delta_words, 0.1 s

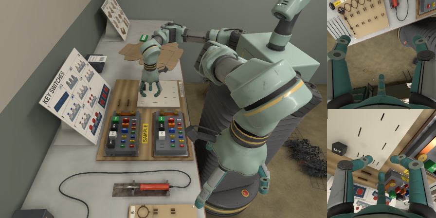R -45 655 792, 0 100 -1, 2 0 -100, 48, tips 0 -32 147, 27 16 146, -28 16 146. L 148 401 203, 0 100 0, -21 0 98, 142, tips 0 82 147, 71 -41 147, -71 -41 147. Base. Camera 754, 3 70 72, 100 -4 0

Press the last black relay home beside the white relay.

R left 27 down 1 away 69 tipaway 0 open 1t500500500i500500500m500500500 L right 0 B500500500
